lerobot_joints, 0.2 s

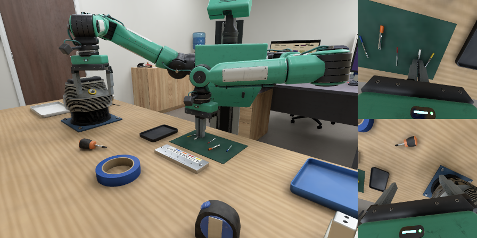R joints -17 120 20 103 118 -84 21, 502 -478 173, 0 0 -100, 0 -100 0, 110. L joints 94 5 -94 99 -87 86 -117, 466 -108 14, 1 0 -100, -52 -85 0, 4. Torso joints 461. Camera 1161 -59 315, -93 -17 -33, -17 98 -2
{"right_j1.pos": -17.1, "right_j2.pos": 119.8, "right_j3.pos": 20.1, "right_j4.pos": 103.0, "right_j5.pos": 117.8, "right_j6.pos": -84.2, "right_j7.pos": 21.2, "right_grip.pos": 100, "left_j1.pos": 94.1, "left_j2.pos": 4.8, "left_j3.pos": -93.7, "left_j4.pos": 99.3, "left_j5.pos": -87.0, "left_j6.pos": 86.0, "left_j7.pos": -117.2, "left_grip.pos": 3, "t1.pos": 460.6}

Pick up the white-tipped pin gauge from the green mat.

{"right_j1.pos": -20.6, "right_j2.pos": 123.4, "right_j3.pos": 22.3, "right_j4.pos": 101.5, "right_j5.pos": 121.6, "right_j6.pos": -83.7, "right_j7.pos": 23.8, "right_grip.pos": 71, "left_j1.pos": 95.5, "left_j2.pos": 5.3, "left_j3.pos": -92.9, "left_j4.pos": 100.3, "left_j5.pos": -87.3, "left_j6.pos": 86.2, "left_j7.pos": -116.6, "left_grip.pos": 0, "t1.pos": 460.4}
